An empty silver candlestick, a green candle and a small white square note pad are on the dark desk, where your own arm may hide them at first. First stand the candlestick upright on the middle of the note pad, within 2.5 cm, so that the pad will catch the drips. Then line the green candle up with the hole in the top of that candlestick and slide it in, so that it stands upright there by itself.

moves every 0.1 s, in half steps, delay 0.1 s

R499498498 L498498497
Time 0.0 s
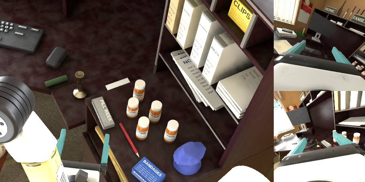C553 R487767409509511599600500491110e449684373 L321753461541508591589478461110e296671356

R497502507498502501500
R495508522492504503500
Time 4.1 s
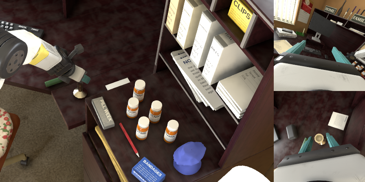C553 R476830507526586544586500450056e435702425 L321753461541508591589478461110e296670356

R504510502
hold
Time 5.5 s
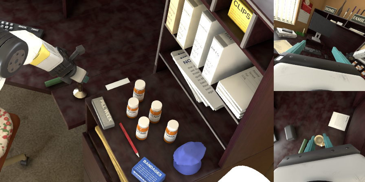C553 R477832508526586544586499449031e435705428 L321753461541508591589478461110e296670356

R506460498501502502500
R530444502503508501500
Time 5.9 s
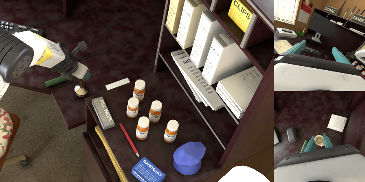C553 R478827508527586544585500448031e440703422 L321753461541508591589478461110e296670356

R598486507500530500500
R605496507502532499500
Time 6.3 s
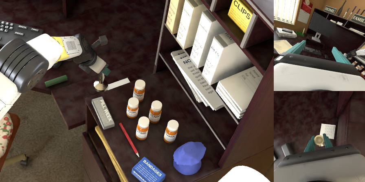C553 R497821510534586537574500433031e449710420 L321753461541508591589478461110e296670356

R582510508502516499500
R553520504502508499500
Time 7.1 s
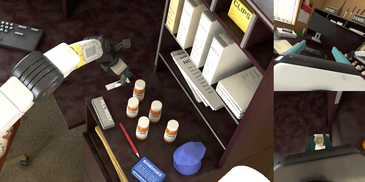C553 R519826513541586532561500421031e456723423 L321753461541508591589478461110e296670356

R499522498
R499522498
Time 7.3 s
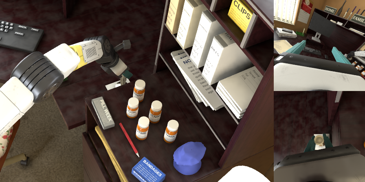C553 R519828513540586531561500421031e456724424 L321753461541508591589478461110e296670356

R499514498500500500517
R498508497
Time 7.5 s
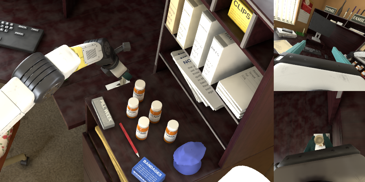C553 R519831513540586532561500421031e456726424 L321753461541508591589478461110e296670356

hold
hold
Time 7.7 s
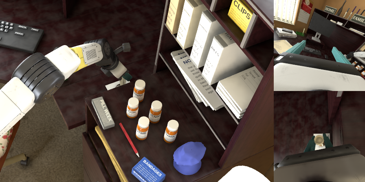C553 R519831513541586532561500421033e456727425 L321753461541508591589478461110e296670356

hold
hold
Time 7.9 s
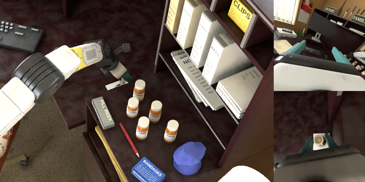C553 R519832513540586531561500421048e456727425 L321753461541508591589478461110e296670356

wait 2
R492478491
R480458484
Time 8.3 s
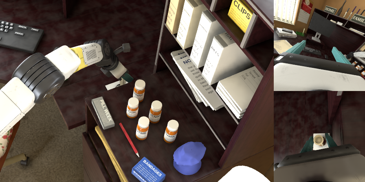C553 R519832513540586531561500421048e456727425 L321753461541508591589478461110e296670356

R465436475
R447430475
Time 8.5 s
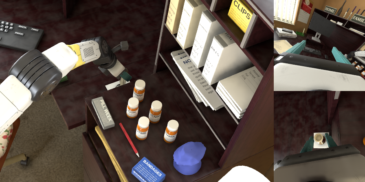C553 R516826511541586532561500421048e455722423 L321753461541508591589478461110e296670356

R424446483500502500500
R405472493500506500504
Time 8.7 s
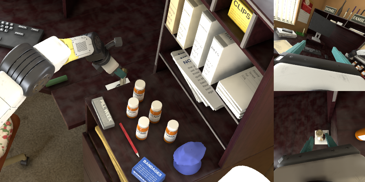C553 R510818508541586532561500421048e451713421 L321753461541508591589478461110e296670356

R394492503501508497500
R392504506501510497508
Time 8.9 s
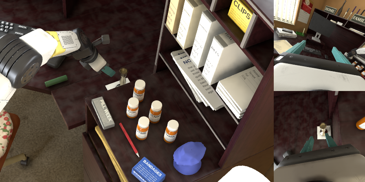C553 R501817508541585531560500420048e444706422 L321753461541508591589478461110e296670356

R392510506501510497500
R395514507501510497504
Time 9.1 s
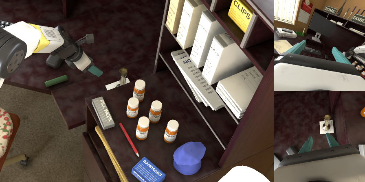C553 R487818509544585530556500417056e435702426 L321753461541508591589478461110e296670356

R395522507501510497500
R396532506501512497500
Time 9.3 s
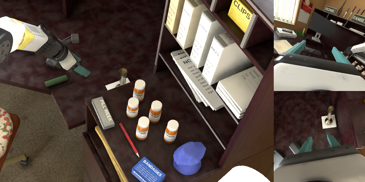C553 R478819510545584529554500416060e427701429 L321753461541508591589478461110e296670356

R401540505501512497500
R403544506502510499500
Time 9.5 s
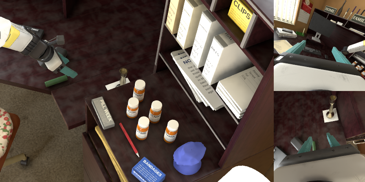C553 R466823511547584527550500414060e419701434 L321753461541508591590478461110e296670356

R410548504502506499500
R420548505501504497500
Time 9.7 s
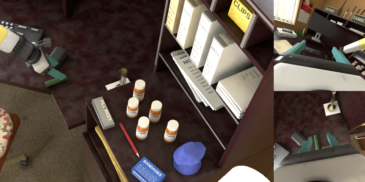C553 R456828512549583526547500412060e412704438 L321753461541508591590478461110e296670356

R441538505
R463524503
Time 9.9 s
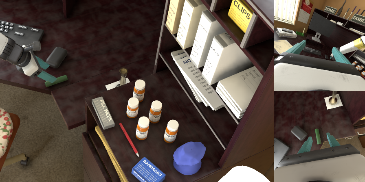C553 R445835513550583525546500411060e406707442 L321753461541508591590478461110e296670356

R482510498
R493502497
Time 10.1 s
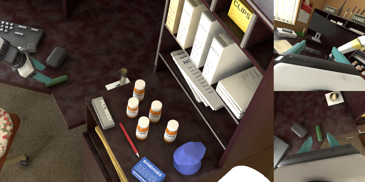C553 R442837513550583525545500411060e403709444 L321753461541508591589478461110e296670356

hold
R499498498
hold
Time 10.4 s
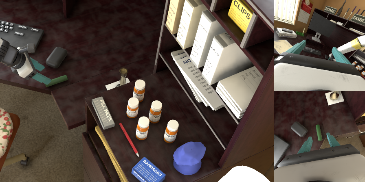C553 R442837513550583525545500411060e402709444 L321753461541508591589478461110e296670356

R499498498
R501500497
R507512503
R516524506500500500491
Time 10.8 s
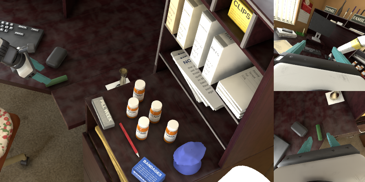C553 R442837513550583525545500411060e402709444 L321753461541508591589478461110e296670356

R524540511
R530548516501500502486
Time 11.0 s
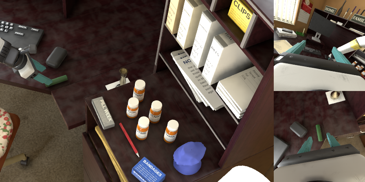C553 R443840514550583525545499411060e403712446 L321753461541508591589478461110e296670356

R526546514
R523534509
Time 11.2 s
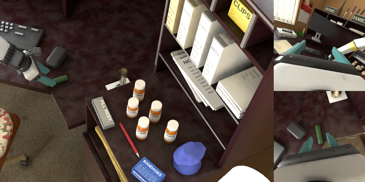C553 R447846516550583525545500411047e405717448 L321753461541508591589478461110e296670356

R514524507
R511516505
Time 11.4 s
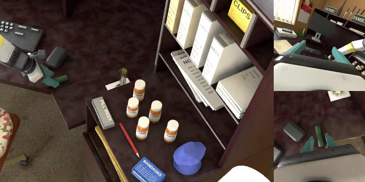C553 R449850517550583525545500411046e406721450 L321753461541508591589478461110e296670356

R506508501
hold
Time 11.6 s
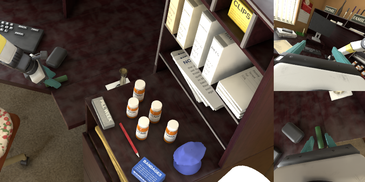C553 R450852518550583525545500411046e407724451 L321753461541508591589478461110e296670356

hold
R499496498500500500460
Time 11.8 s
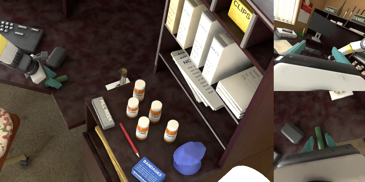C553 R451853519550583525545500411046e407724451 L321753461541508591589478461110e296670356

R499496498500500500460
R501498497502500499460
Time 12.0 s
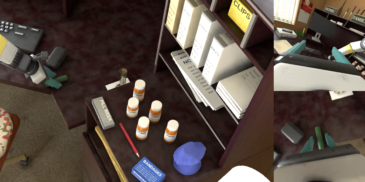C553 R451853519550583525545500411046e407724451 L321753461541508591589478461110e296670356

hold
R498498497500500500475
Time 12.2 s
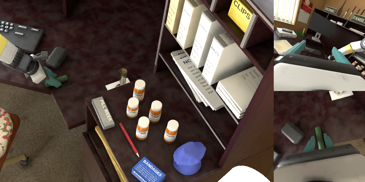C553 R451853519550583526545500411025e407724451 L321753461541508591589478461110e296670356

hold
hold
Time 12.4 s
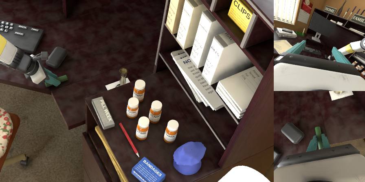C553 R451853518550583526545500411020e407724451 L321753461541508591589478461110e296670356

hold
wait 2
R499476498
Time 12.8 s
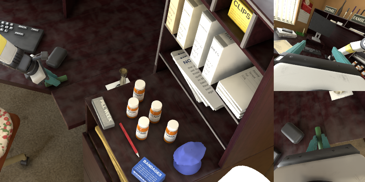C553 R451853518550583525545500411020e407724451 L321753461541508591589478461110e296670356

R502452499499498498500
R505430497491488494500
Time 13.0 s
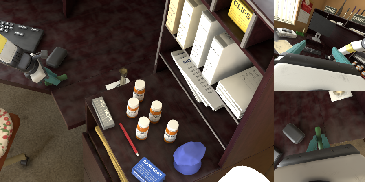C553 R451850519550583526546500411020e407723450 L321753461541508591589478461110e296670356

R509418496482474488500
R514420496474460479500
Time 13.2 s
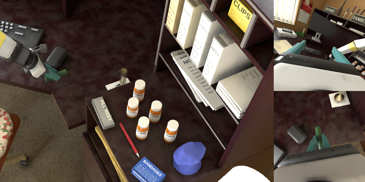C553 R452842518551582525551494414020e408718448 L321753461541508591589478461110e296670356

R518434495468448473500
R524446496465444473500
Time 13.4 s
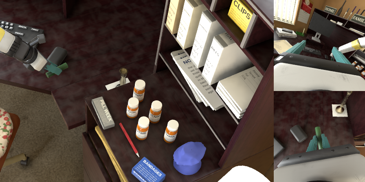C553 R453835518553581525561485422020e409712445 L321753461541508591589478461110e296670356

R527448497465444473500
R531450496465444473500
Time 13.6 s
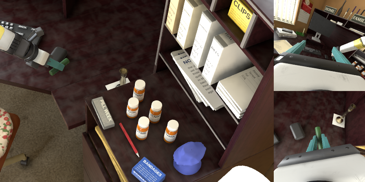C553 R455829518556579526573468440020e410709442 L321753461541508591589478461110e296670356

R533454495465444473500
R537458495465444473500
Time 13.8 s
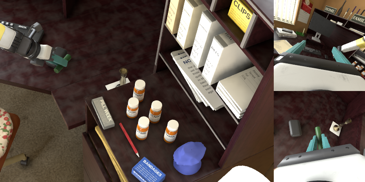C553 R460823518559576529580450467020e411706440 L321753461541508591589478461110e296670356

R540462495465444473500
R542464494465444473500
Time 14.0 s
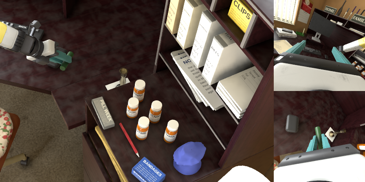C553 R463820518560574531580442486020e412704438 L321753461541508591589478461110e296670356

R543466493465444473500
R544468495467444471500
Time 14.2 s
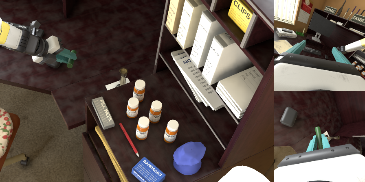C553 R469815517561572535571432517020e413702436 L321753461541508591589478461110e296670356

R544474495465444473500
R549476494465444473500
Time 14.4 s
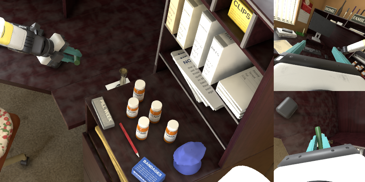C553 R474812517560570538557429541020e415700434 L321753461541508591589478461110e296670356

R549478494465444473500
R548480493465444473500
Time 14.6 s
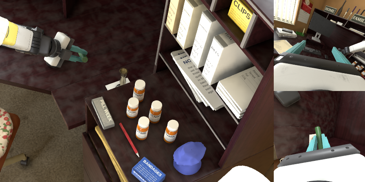C553 R478810517559569541544430556020e417698432 L321753461541508591589478461110e296670356

R548480493465444473500
R549482494465444473500
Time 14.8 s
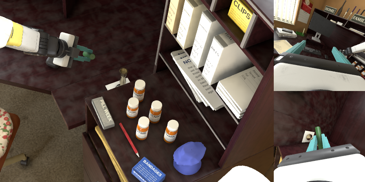C553 R485808516557569545517437576020e418698431 L321753461541508591589478461110e296670356

R549482494465444473500
R548484493465444473500
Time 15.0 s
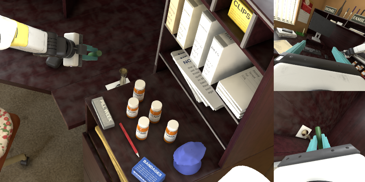C553 R490806516554569547493447585020e419697430 L321753461541508591589478461110e296670356

R547484491466444474500
R548484490466444474500
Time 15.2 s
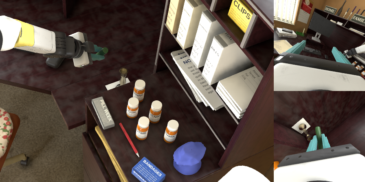C553 R496805515551570550469461587020e421697430 L321753461541508591589478461110e296670356

R551484490467444471500
R560484489468446473500
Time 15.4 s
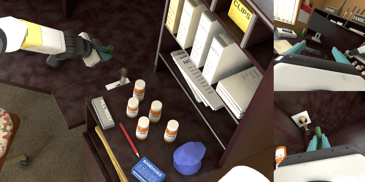C553 R501803515548572551448477582020e423698429 L321753461541508591589478461110e296670356

R569484488470452477500
R566498488481470486500
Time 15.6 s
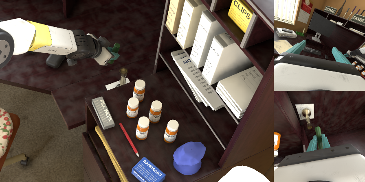C553 R506802514545573551434489574020e428699427 L321753461541508591589478461110e296670356

R554516491494488494500
R530522495
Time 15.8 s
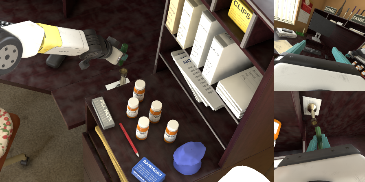C553 R514802513543575551425499566020e432702427 L321753461541508591589478461110e296670356

R508522497
R499516498
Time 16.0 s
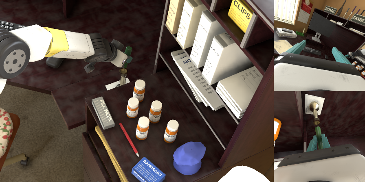C553 R518805513543575551423500564020e436704427 L321753461541508591589478461110e296670356

R498514497
R498508497
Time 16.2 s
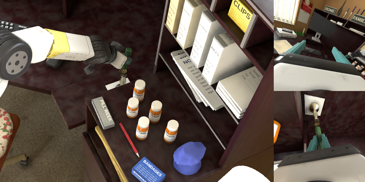C553 R518807513543575551424500565020e438706427 L321753461541508591589478461110e296670356

R499504498
hold
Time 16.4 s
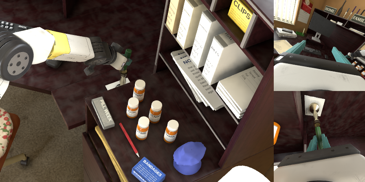C553 R518808513543574551424499565020e438706427 L321753461541508591589478461110e296670356

R499498496499500498500
hold
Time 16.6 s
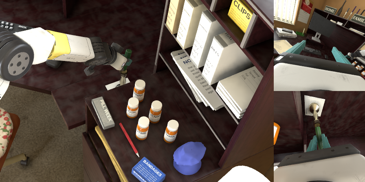C553 R518809513543574551424500565020e438706427 L321753461541508591589478461110e296670356

hold
R499506498
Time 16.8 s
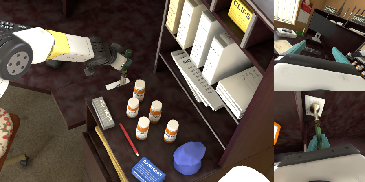C553 R518809512543574551424500565020e438706427 L321753461541508591589478461110e296670356

R500514500
R500516500
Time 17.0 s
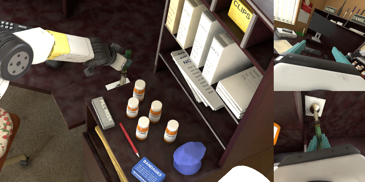C553 R518810513543575551424500565020e438707427 L321753461541508591589478461110e296670356

R500510500
R502504499502500499500
